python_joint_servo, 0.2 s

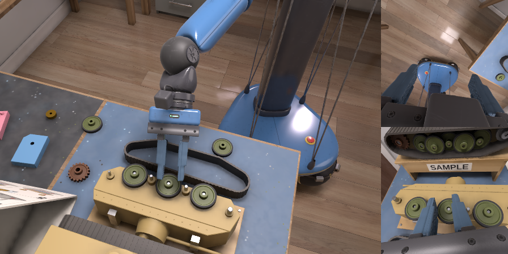R joints 34 17 69 35 -42 134, 632 -490 127, 80 -8 -60, -10 -99 0, 28. L joints -21 48 67 0 -115 21, 638 0 324, 0 0 -100, 0 -100 0, 94. Torso joints 817. Base. Camera 950 -485 684, -61 5 -79, 4 100 4
right.servo_j([0.599, 0.291, 1.200, 0.616, -0.725, 2.344])
right.gripper.move(0.028)
left.servo_j([-0.369, 0.841, 1.170, 0.000, -2.011, 0.369])
left.gripper.move(0.094)
torso.move(0.817)
base.move(0.000, 0.000, 0.000)

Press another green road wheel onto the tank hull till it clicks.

right.servo_j([0.579, 0.205, 1.335, 0.570, -0.753, 2.408])
right.gripper.move(0.044)
left.servo_j([-0.369, 0.840, 1.173, 0.000, -2.012, 0.369])
